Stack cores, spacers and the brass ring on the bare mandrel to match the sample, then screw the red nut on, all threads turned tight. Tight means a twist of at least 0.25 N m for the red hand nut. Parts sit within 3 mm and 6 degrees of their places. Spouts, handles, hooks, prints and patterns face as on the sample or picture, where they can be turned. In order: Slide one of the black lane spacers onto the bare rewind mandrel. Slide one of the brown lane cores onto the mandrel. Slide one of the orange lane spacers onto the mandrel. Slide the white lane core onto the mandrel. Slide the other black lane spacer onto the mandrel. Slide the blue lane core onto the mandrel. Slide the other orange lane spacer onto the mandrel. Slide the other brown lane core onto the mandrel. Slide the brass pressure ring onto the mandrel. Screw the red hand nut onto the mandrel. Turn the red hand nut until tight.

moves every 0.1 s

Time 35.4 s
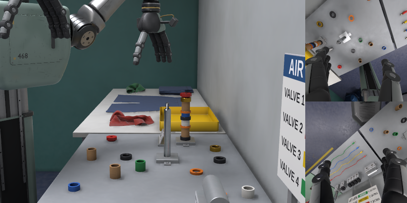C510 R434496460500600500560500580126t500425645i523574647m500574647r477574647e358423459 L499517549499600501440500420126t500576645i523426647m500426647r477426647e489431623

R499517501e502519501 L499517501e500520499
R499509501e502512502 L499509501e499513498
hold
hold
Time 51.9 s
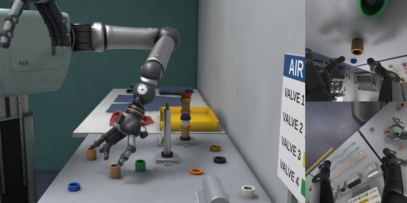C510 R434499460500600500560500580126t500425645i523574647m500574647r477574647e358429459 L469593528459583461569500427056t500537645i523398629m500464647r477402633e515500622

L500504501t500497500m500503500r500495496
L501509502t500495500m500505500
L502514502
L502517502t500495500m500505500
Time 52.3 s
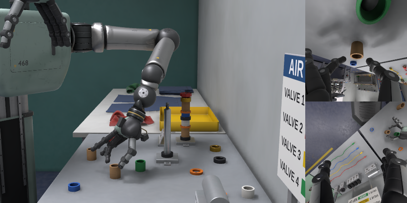C510 R434499460500600500560500580126t500425645i523574647m500574647r477574647e358429459 L470596529459583461569500427049t500534645i523398629m500468647r477399631e515502622

L501514501t500495500m500505500
L499508501t500495500m500505500
L499504501t500495500m500505500
Lt500495500m500505500
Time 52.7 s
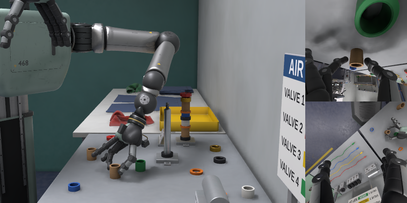C510 R434499460500600500560500580126t500425645i523574647m500574647r477574647e358429459 L470601529459583461569500427038t500529645i523398629m500473647r477398630e515504621

Lt500495500m500505500
Lt500495500m500505500
Lt500498500m500501500
Lt500497499i500501501m500505498r500500499
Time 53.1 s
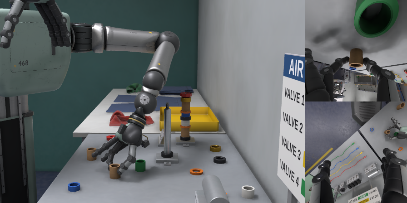C510 R434499460500600500560500580126t500425645i523574647m500574647r477574647e358429459 L470601529459583461569500427032t500526645i523398629m500476647r477398630e515504621

Lt500494498i500505504m500510497r500502502
Lt500492497i500506505m500514495r500506505
Li500506505m500513496r500507505
Lt500492498i500506505m500513496r500507505
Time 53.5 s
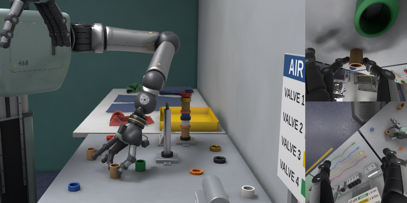C510 R434499460500600500560500580126t500425645i523574647m500574647r477574647e358429459 L470601529459583461569500427029t500525644i523403634m500478646r477404635e515504621

Li500506505r500507505
L499496500i500507505r500507504
L499492500i500507504r500507504
L499487501
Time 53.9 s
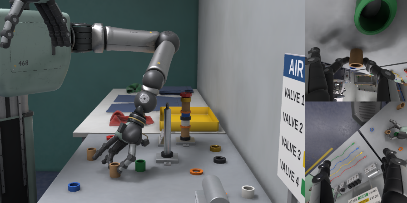C510 R434499460500600500560500580126t500425645i523574647m500574647r477574647e358429459 L470600529459583461569500427029t500525645i523409639m500478646r477412640e515503621

L500481503500499500500i500505503r500506503e500488505
L501473512500498500500i500507504r500506503
L503467523500498500500
L506466534500498500500r500504502
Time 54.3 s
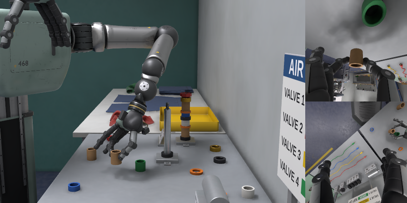C510 R434499460500600500560500580126t500425645i523574647m500574647r477574647e358429459 L471589534460583460570500429029t500525645i523418643m500478646r477419644e513497630

L509468540500497500500
L512467538500497500500
L515463533500498500500
L519460526501498500500
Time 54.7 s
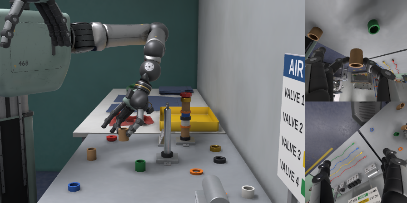C510 R434499461500600500560500580126t500425645i523574647m500574647r477574647e358429459 L477574550462583458573499432029t500525645i523419644m500478646r477422645e503494652

L522457519501497500500
L524455515500497501500
L526455514500498501500
L529458516500498500500
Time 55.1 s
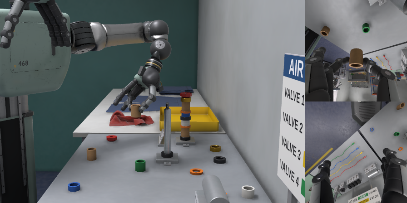C510 R434499460500600500560500580126t500425645i523574647m500574647r477574647e358429459 L488555557463582457576500435029t500524645i523419644m500478646r477422645e496492661

L532464517501497500500
L537473519501497500500e498493503
L538484520500497500500e498494500
L535493518
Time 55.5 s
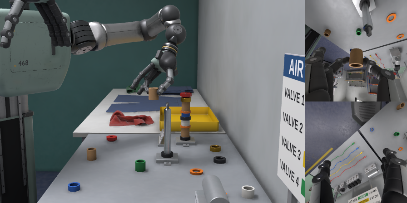C510 R434499460500600500560500580126t500425645i523574647m500574647r477574647e358429459 L504544566465582455579500439029t500524645i523419644m500478646r477422645e494490664

L527500514500499500500
L518502509501499500500
L510501505501499499500
L504499502
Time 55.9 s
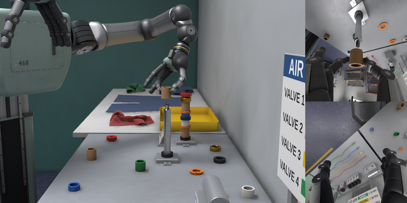C510 R434499461500600500560500580126t500425645i523574647m500574647r477574647e358429459 L513544570466582455580500440029t500524645i523419644m500478646r477422645e495490663

L500499501
hold
hold
hold
L499505499
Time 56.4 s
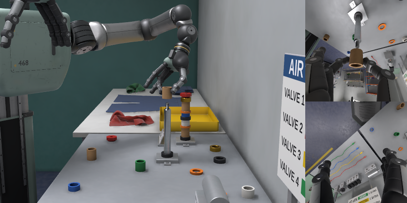C510 R434499461500600500560500580126t500425645i523574647m500574647r477574647e358429459 L513544571466583455580500440029t500524645i523419644m500478646r477422645e495490663

L499511499
L499515500
L499515500
L499515500
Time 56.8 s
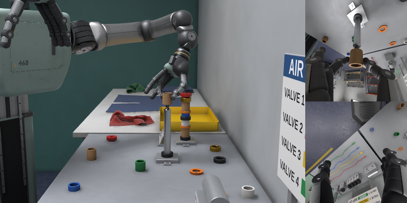C510 R434499461500600500560500580126t500425645i523574647m500574647r477574647e358429459 L513550570466583455580500440029t500524645i523419644m500478646r477422645e495491663

L499515500
L499515500
L499517500
L499523500
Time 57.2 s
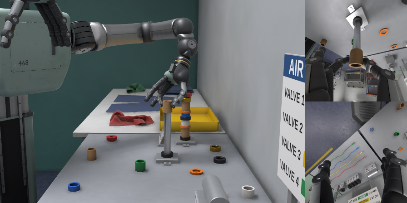C510 R434499461500600500560500580126t500425645i523574647m500574647r477574647e358429459 L514558570466583455580500440029t500524645i523419644m500478646r477422645e495493663

L499530500
L499533500
L499532499
L499533499
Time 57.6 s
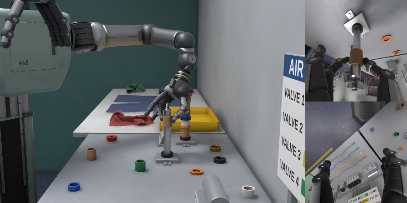C510 R434499461500600500560500580126t500425645i523574647m500574647r477574647e358429459 L513572570466583455580500440029t500524645i523419644m500478646r477422645e496495663

L499533499
L499533500e505502493
L499533500
L500527499
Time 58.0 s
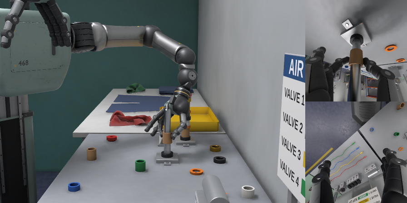C510 R434499461500600500560500580126t500425645i523574647m500574647r477574647e358429459 L513587570466583455580500440029t500524645i523419644m500477646r477422645e498497660

L499522499
L499515500
L499509499
L499504499
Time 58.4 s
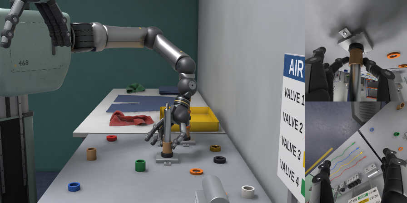C510 R434499461500600500560500580126t500425645i523574647m500574647r477574647e358429459 L513594570466583455580500440029t500524645i523419644m500477646r477422645e499498658

hold
hold
hold
Li500501500
Lt500501501i500498498m500505500r500497498
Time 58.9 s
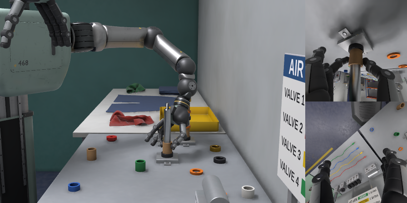C510 R434499461500600500560500580126t500425645i523574647m500574647r477574647e358429459 L513595570466583455580500440029t500524645i523420644m500477646r477422645e499498658

Lt500520506i500489494m500486505r500488494
Lt500540504i500481488m500462504r500483490
Lt500544500m500455500r500480486
Lt500535496i500488491r500486489
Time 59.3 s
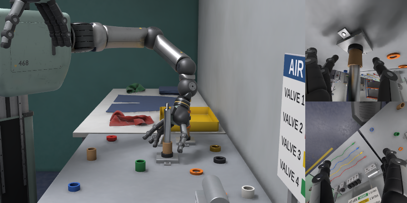C510 R434499460500600500560500580126t500425645i523574647m500574647r477574647e358429459 L514595570466583455580500440102t500559649i523403634m500439651r477403634e500499658

Lt500522495i500493494m500480495
hold
hold
L502497505t500501499m500500499
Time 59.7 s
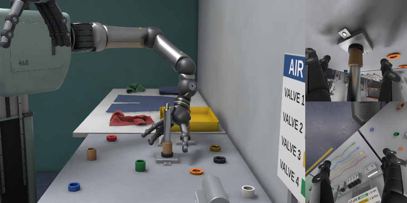C510 R434499461500600500560500580126t500425645i523574647m500574647r477574647e358429459 L513595570466583455580500440126t500574646i523401632m500427647r477398629e499498658

L507495511t500497499m500505500
L515492521t500493499m500508500
L522490528t500491500m500510500
L527490525500498500500t500490499m500510499
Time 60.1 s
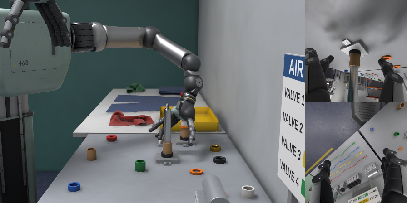C510 R434499461500600500560500580126t500425645i523574647m500574647r477574647e358429459 L522592580467583455581500441112t500566645i523401633m500437647r477398629e497498661

L530492514502495500500t500491500m500510500
L533496498504490501500t500493500m500510500
L534499484505485501500t500494500m500511500e516493478
L534501476506483500500t500494500m500511500
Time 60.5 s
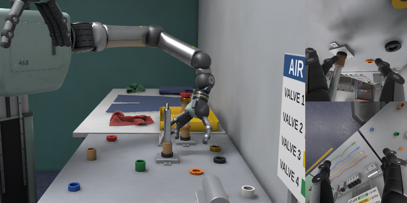C510 R434499460500600500560500580126t500425645i523574647m500574647r477574647e358429459 L537591578473585454589504456091t500558646i523401633m500449647r477398629e501497655

L534500472506483499500t500493499m500511496
L530502469506483500500t500492500m500511492
L525502467506483500500t500492499m500509490
L519502464506483500500t500491498m500505493
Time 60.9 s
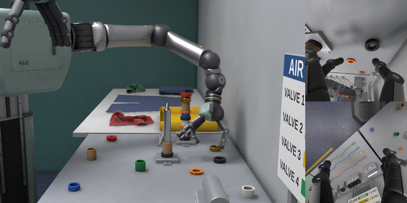C510 R434499461500600500560500580126t500425645i523574647m500574647r477574647e358429459 L550592564484589457598508480069t500550645i523401633m500463638r477398629e508496643

L514502463506483500500t500491495m500504494
L508502459506483500500t500491492
L502502458506483500500t500493492
L497502455506483500500t500495493m500500499
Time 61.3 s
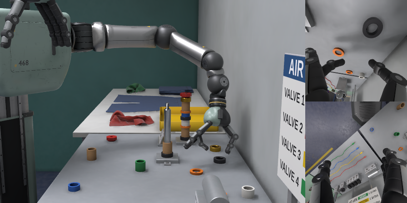C510 R434499460500600500560500580126t500425645i523574647m500574647r477574647e358429459 L554594547494593463599509506055t500539637i523401633m500466634r477398629e513497629

L494502454506483500500t500497494e509501459
L492502452506483500500t500498495e507501454
L492502453506483500500t500500502m500504499r500501501e504503451
L491503452506483500500t500502502m500500499r500499500e502505446
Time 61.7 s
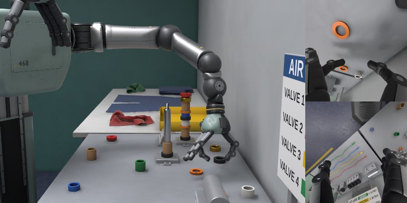C510 R434499460500600500560500580126t500425645i523574647m500574647r477574647e358429459 L551596526502596472594507532051t500536633i523401633m500467633r477398629e516498610

L492503453506483500500t500500501m500501500e498503442
L492503453506483500500t500499498m500498500e493504438
L492502453506483500500
L492503454505484500500
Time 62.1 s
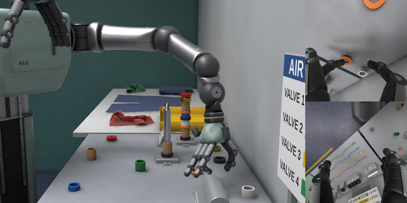C510 R434499460500600500560500580126t500425645i523574647m500574647r477574647e358429459 L549597505508598482583504556052t500536632i523401633m500466633r477399630e513500584

L492505456505484500500t500500499
L494510467505488500500
L495515478503492500500
L498514491501496500500
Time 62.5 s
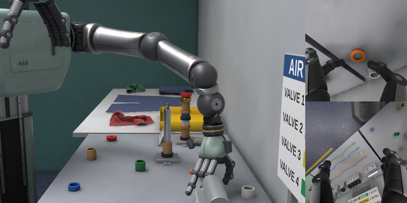C510 R434499460500600500560500580126t500425645i523574647m500574647r477574647e358429459 L546603492510599489573500568052t500536632i523401633m500466633r477399631e502506560

L499509498
L500504502
hold
hold
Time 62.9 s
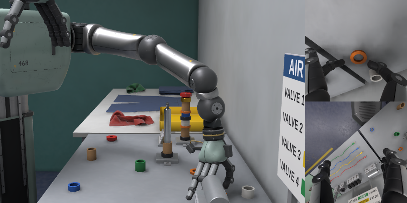C510 R434499460500600500560500580126t500425645i523574647m500574647r477574647e358429459 L547605492510599489573500569052t500536632i523401633m500466633r477399631e500508557

hold
hold
hold
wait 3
L498499503
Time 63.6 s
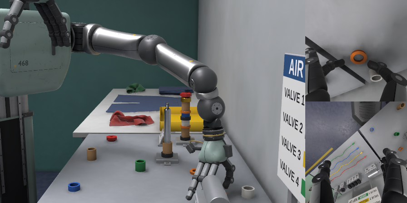C510 R434499460500600500560500580126t500425645i523574647m500574647r477574647e358429459 L547605492510599489573500568052t500536632i523401633m500466633r477399631e500508558

hold
hold
hold
L501504503
L503509504
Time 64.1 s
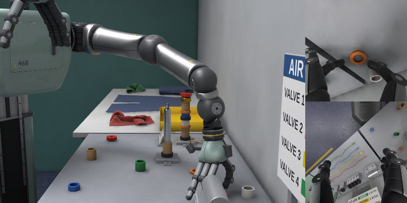C510 R434499460500600500560500580126t500425645i523574647m500574647r477574647e358429459 L547605492510599489573500569052t500536632i523401633m500466633r477399631e500508558

L502511504
L501508503
L500504502
Li500494495
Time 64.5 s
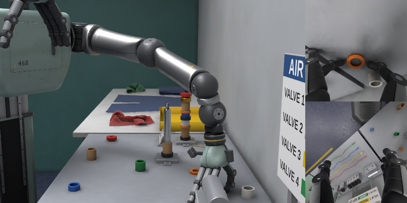C510 R434499460500600500560500580126t500425645i523574647m500574647r477574647e358429459 L548609493510599489573500569051t500535631i523401632m500466633r477399631e499511557

hold
Li500494495
Lt500499498i500498498m500502498
Lt500495498m500506498
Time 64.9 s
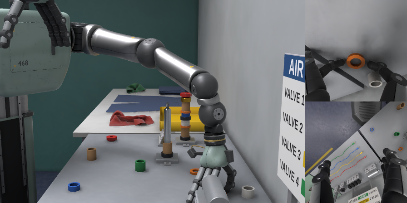C510 R434499460501600500560500580126t500425645i523574647m500574647r477574647e358429459 L548609493510599489573500569052t500535631i523397628m500466633r477399631e499511556

Li500501501
L498500502m500505500
Lm500505500
Lt500497500m500505500
